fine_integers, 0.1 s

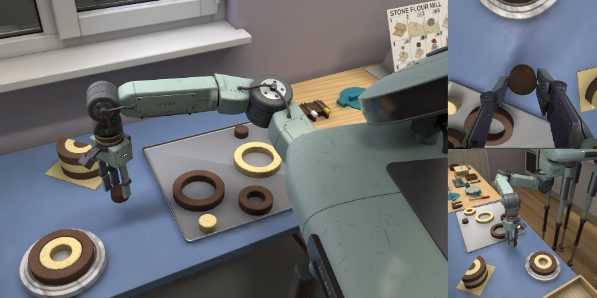R 548 474 111, 0 -1 -100, 73 68 0, 43. Base. Camera -283 361 872, 77 -14 -62, -16 -99 2
54848,47351,11093,12563,28765,-84,4319,0,0,0

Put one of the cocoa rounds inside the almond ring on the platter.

50725,51321,11389,12569,28785,-25,4261,-14,-1,0
